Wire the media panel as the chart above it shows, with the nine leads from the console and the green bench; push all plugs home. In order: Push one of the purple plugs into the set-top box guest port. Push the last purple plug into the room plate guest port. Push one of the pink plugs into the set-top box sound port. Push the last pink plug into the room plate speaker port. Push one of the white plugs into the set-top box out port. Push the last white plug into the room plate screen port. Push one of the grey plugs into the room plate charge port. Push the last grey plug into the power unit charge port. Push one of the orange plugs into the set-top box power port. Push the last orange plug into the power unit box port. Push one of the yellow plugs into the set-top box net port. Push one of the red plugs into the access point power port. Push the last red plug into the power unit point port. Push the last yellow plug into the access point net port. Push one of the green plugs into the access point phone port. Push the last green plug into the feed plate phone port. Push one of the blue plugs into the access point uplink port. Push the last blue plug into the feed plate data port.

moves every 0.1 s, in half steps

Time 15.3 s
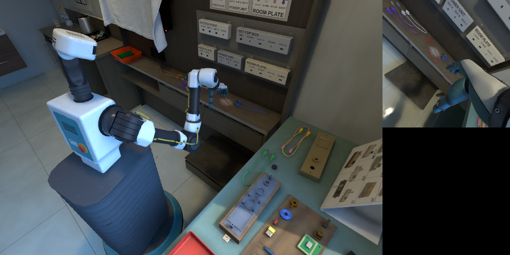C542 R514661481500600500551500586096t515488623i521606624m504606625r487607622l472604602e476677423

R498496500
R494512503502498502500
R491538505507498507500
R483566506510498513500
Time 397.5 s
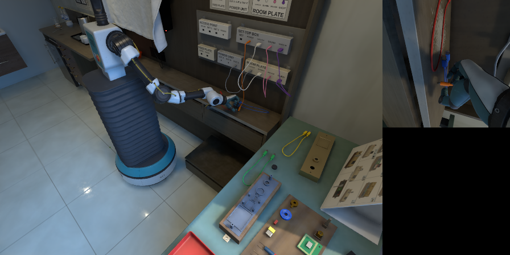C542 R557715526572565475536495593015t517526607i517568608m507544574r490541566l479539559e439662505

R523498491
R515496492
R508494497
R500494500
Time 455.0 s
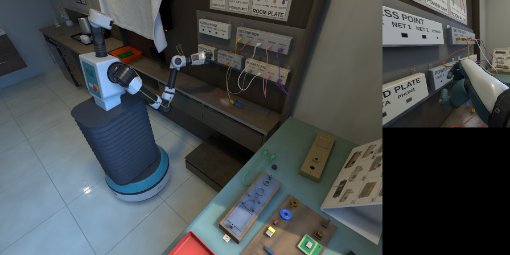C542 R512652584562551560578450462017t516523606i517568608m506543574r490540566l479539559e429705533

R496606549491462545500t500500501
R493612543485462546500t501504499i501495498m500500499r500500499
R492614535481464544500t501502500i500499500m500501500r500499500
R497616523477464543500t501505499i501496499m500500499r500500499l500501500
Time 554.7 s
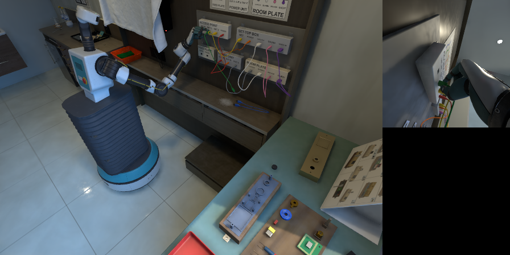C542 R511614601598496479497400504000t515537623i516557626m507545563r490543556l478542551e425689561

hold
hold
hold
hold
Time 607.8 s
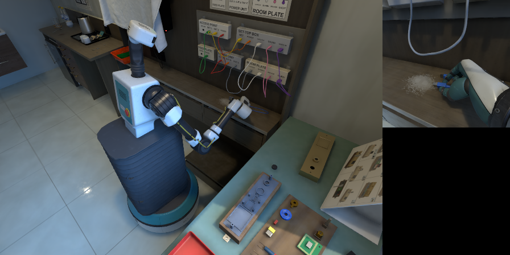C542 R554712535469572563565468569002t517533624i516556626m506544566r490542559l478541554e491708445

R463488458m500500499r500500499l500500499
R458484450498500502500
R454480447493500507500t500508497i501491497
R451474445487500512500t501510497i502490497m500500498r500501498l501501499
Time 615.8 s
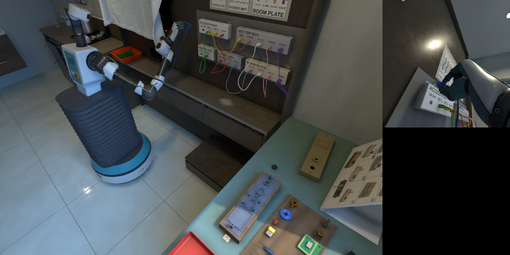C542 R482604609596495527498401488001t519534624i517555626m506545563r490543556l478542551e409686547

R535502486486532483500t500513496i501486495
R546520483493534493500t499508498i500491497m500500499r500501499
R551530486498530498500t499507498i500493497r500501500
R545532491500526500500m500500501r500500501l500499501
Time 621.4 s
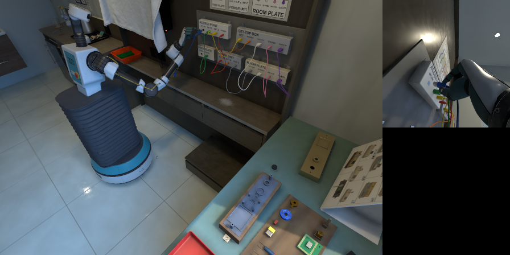C542 R497613605600491498491401495002t517532624i516555626m506545564r490543557l478541552e409686555

hold
hold
hold
hold
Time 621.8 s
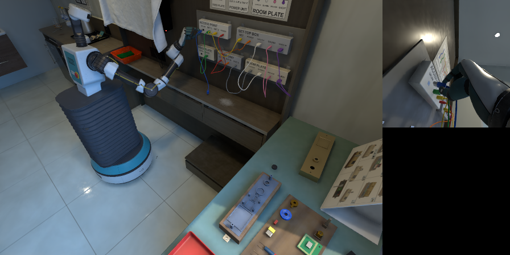C542 R497613605600491498491401495002t518532624i516555626m506545564r490543557l478541552e409686555

hold
hold
hold
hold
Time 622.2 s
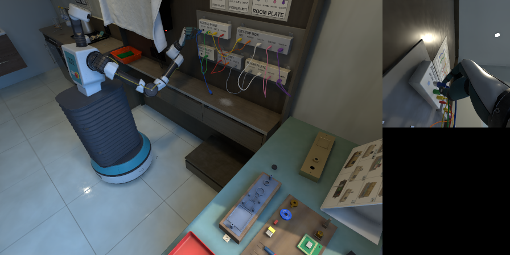C542 R497613605600491498491401495002t518532624i516555626m506545564r490543557l478541552e409686555

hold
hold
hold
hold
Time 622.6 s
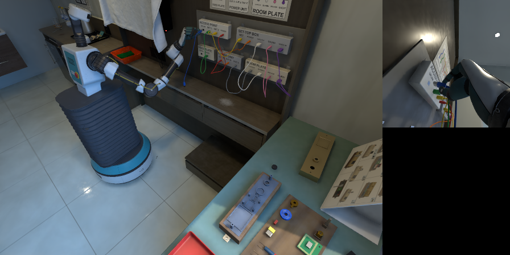C542 R497613605600491498491401495002t518532624i516555626m506545564r490543557l478541552e409686555

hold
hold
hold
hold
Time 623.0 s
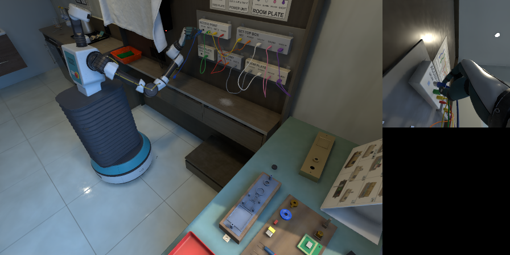C542 R497613605600491498491401495002t518532624i516555626m506545564r490543557l478541552e409686555

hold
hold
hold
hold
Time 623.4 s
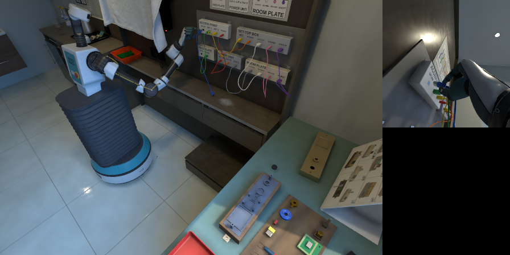C542 R497613605600491498491401495002t518532624i516555626m506545564r490543557l478541552e409686555

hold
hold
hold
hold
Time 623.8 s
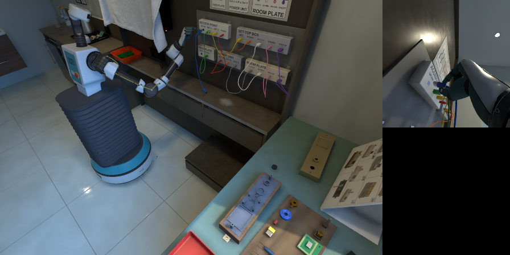C542 R497613605600491498491401495002t518532624i516555626m506545564r490543557l478541552e409686555

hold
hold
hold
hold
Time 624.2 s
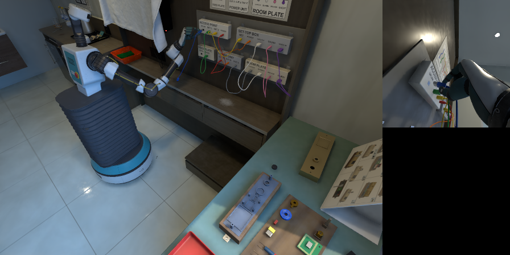C542 R497613605600491498491401495002t518532624i516555626m506545564r490543557l478541552e409686555

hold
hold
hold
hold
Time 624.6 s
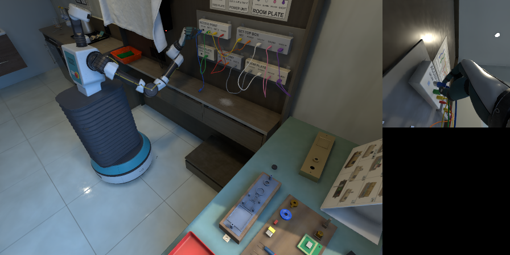C542 R497613605600491498491401495002t518532624i516555626m506545564r490543557l478541552e409686555

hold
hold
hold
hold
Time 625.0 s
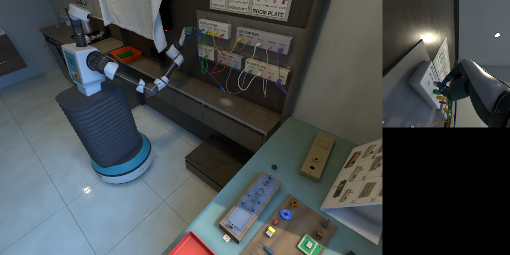C542 R497613605600491498491401495002t518532624i516555626m506545564r490543557l478541552e409686555

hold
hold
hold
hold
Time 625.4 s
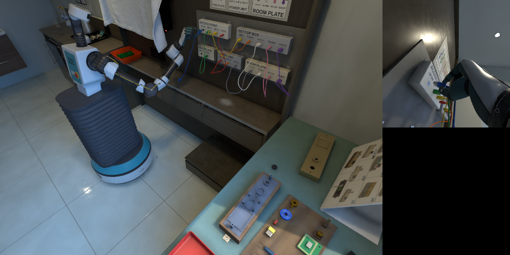C542 R497613605600491498491401495002t518532624i516555626m506545564r490543557l478541552e409686555

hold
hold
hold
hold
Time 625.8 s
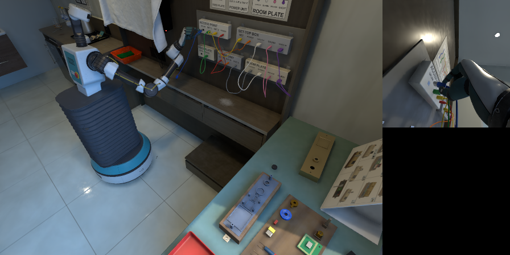C542 R497613605600491498491401495002t518532624i516555626m506545564r490543557l478541552e409686555

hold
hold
R496494504494504501500
R497494510488508503500
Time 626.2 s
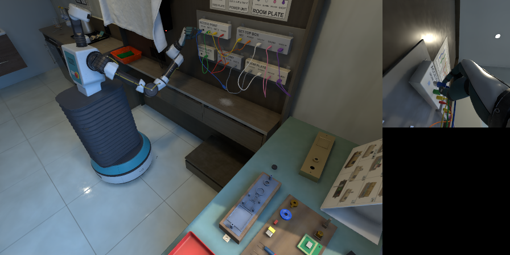C542 R497613605600491497491400497002t518532624i516555626m506545564r490543557l478541552e409686556

R500494514487510506500
R500496514487508506500
R499496508490506503500
hold
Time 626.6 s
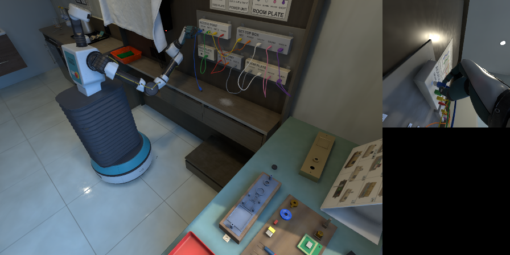C542 R497613607600494492495400506002t518532624i516555626m506545564r490543557l478541552e409686560

hold
hold
hold
hold
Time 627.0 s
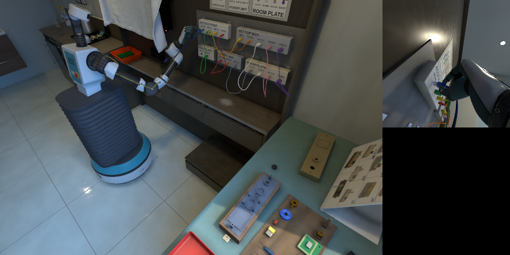C542 R497613607599494492495400506002t518532624i516555626m506545564r490543557l478541552e409686560

hold
hold
hold
hold
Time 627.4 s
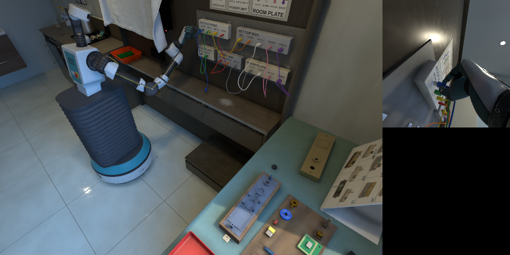C542 R497613607599494492495400506002t518532624i516555626m506545564r490543557l478541552e409686560

R496496500498498502500
R498496500498494502500
R500496502498494502500
R500494502
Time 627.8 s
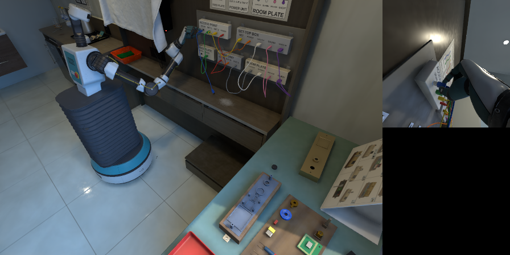C542 R498613608600496495496400507002t518532624i516555626m506545564r490543557l478541552e409686559

R500494504
R501496506t499509498i501494498
R500496504
R500496504
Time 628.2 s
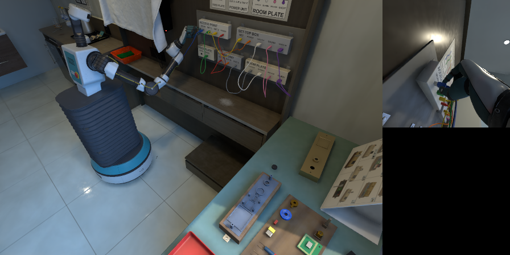C542 R499613609600496495496400507002t517533625i516556626m506545564r490543557l478541552e409686560

hold
hold
Rt500509497i501491497
R498496500t501511496i502489496
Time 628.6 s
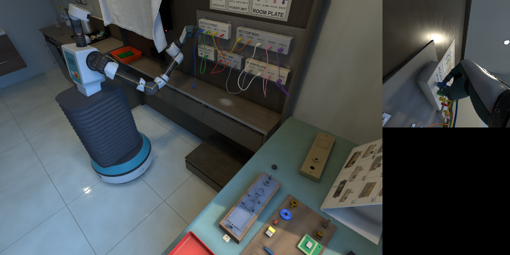C542 R499613609600496495496400507002t517533624i516556626m506545564r490543557l478541552e409686560

Rt501512496i502488496m500500499r500500499
Rt501514496i503486495l500501499
Rt501515495i503485494
Rt501516495i503484494
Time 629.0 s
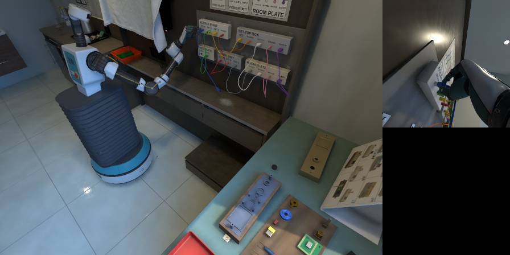C542 R499613609600496495496400507001t517534624i517555626m506545563r490543556l478542551e409686560

hold
hold
hold
hold
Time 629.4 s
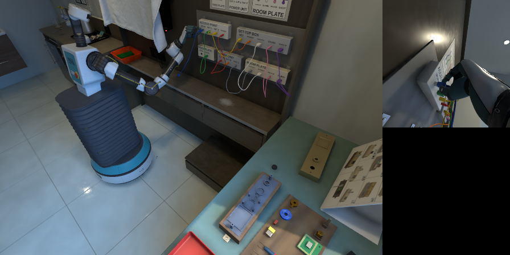C542 R499613609600496495496400507001t518534624i518556626m506545563r490543556l478542551e409686560

hold
hold
hold
hold
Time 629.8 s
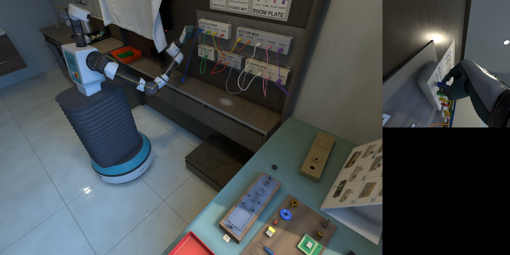C542 R499613609600496495496400507001t518534624i518556626m506545563r490543556l478542551e409686560

Rt502515495i501483493
hold
hold
hold
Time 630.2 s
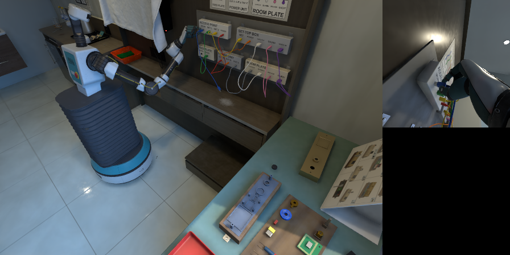C542 R499613609600496495496400507001t518534624i518555626m506545563r490543556l478542551e409686560

hold
hold
hold
hold
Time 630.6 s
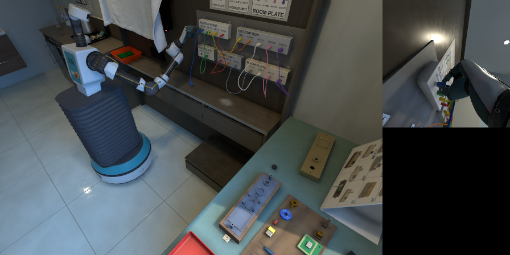C542 R499613609600496495496400507001t518534624i518555626m506545563r490543556l478542551e409686560

hold
hold
hold
hold
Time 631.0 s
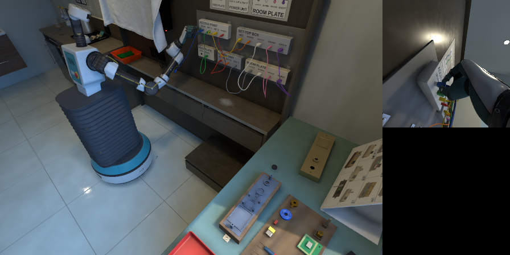C542 R499613609600496495496400507001t518534624i518555626m506545563r490543556l478542551e409686560

Rt503515495
hold
hold
hold
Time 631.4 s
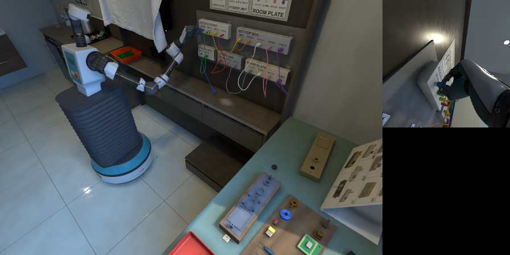C542 R499613609600496495496400507001t519534624i518555626m506545563r490543556l478542551e409686560

hold
hold
hold
hold
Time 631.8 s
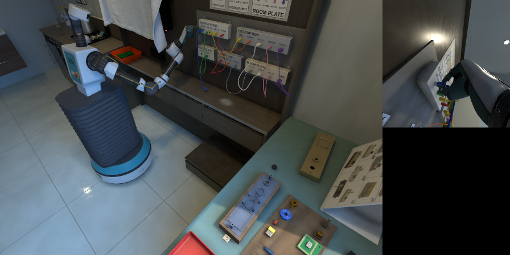C542 R499613609600496495496400507001t519534624i518555626m506545563r490543556l478542551e409686560

hold
hold
hold
hold
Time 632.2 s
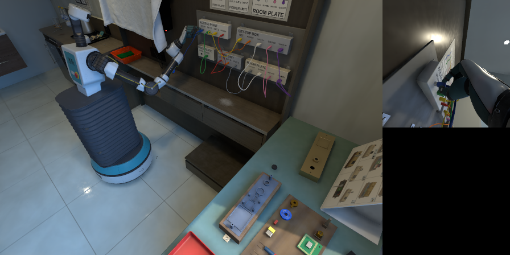C542 R499613609600496495496400507001t519534624i518555626m506545563r490543556l478542551e409686560

hold
hold
hold
hold
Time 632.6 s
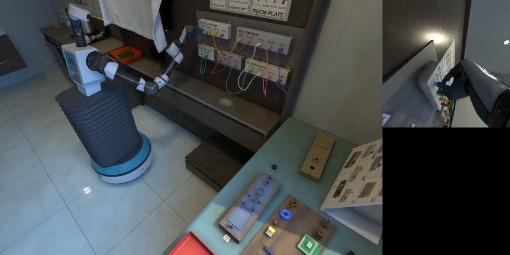C542 R499613609600496495496400507001t519534624i518555626m506545563r490543556l478542551e409686560

hold
hold
hold
hold
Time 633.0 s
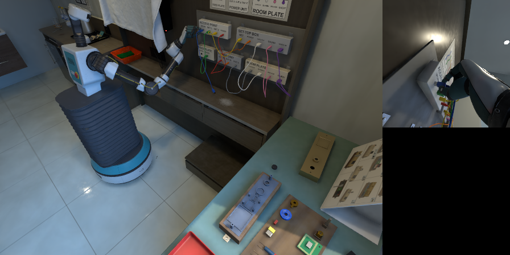C542 R499613609600496495496400507001t519534624i518555626m506545563r490543556l478542551e409686560

Rt504525490i503475488l500499501
R503500506t505536481i506464478
R507502509t505537481
R510504513l501500500
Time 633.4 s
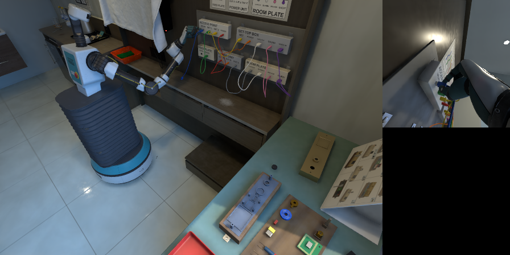C542 R499614609600496495496400507000t519535624i516555626m506545563r490543556l478541552e409686561

R516506516
R518508516i508464478
R520510516
Rt502536481i508463477
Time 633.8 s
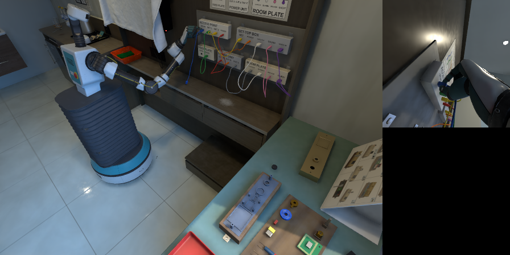C542 R500614611600495494495400507000t518535624i516555626m506545563r490543556l478541551e409685563

hold
R511508511498498504500
hold
hold
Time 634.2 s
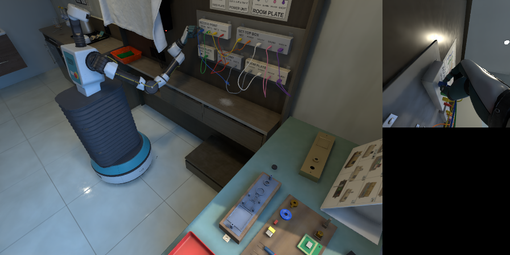C542 R501614611600495495496400507000t516536623i516556626m506545563r490543556l478541551e410685563

hold
hold
Rt505534482
hold
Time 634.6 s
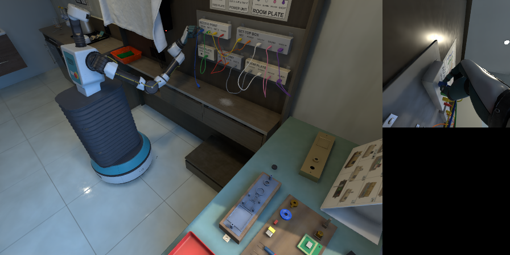C542 R501614611600495495496400507000t516536623i516556626m506545563r490543556l478541551e410685563

hold
hold
hold
hold
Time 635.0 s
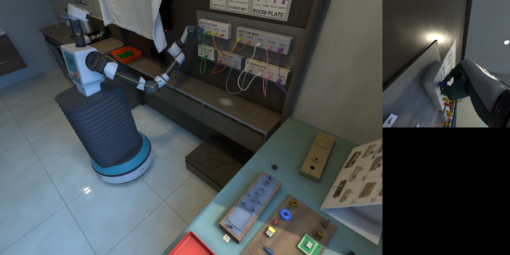C542 R501614611600495495496400507000t516536623i516556626m506545563r490543556l478541551e410685563

hold
hold
hold
hold
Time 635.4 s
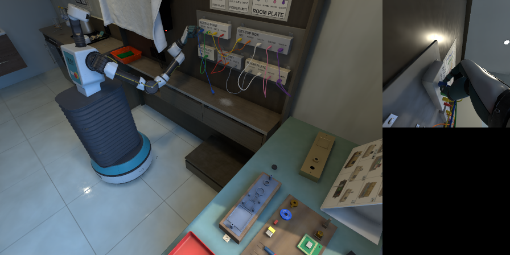C542 R501614611600495495496400507000t516536623i516556626m506545563r490543556l478541551e410685563

hold
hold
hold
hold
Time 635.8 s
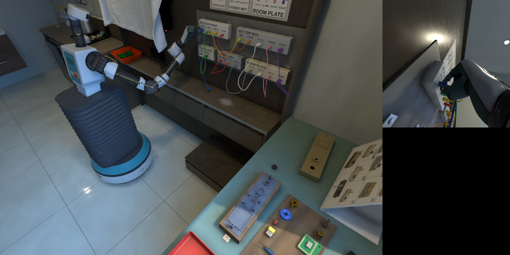C542 R501614611600495495496400507000t516536623i516556626m506545563r490543556l478541551e410685563

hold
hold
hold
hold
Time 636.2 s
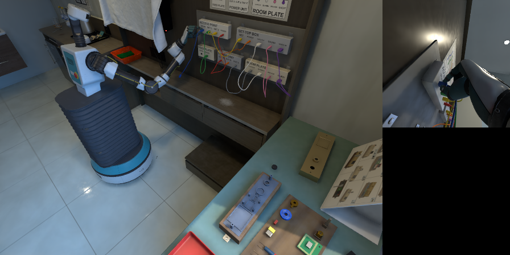C542 R501614611600495495496400507000t516536623i516556626m506545563r490543556l478541551e410685563

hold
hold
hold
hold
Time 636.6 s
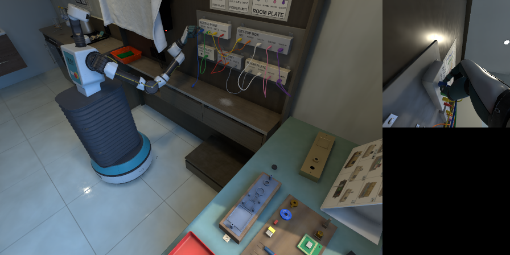C542 R501614611600495495496400507000t516536623i516556626m506545563r490543556l478541551e410685563

Rt506534483
hold
hold
hold
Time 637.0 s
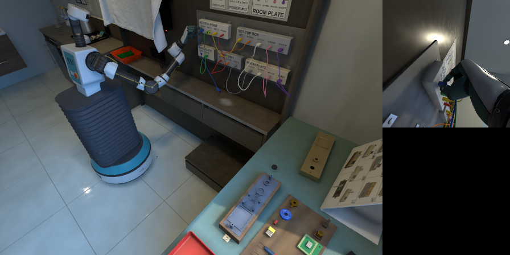C542 R501614611600495495496400507000t517536623i516556626m506545563r490543556l478541551e410685563

hold
hold
hold
hold
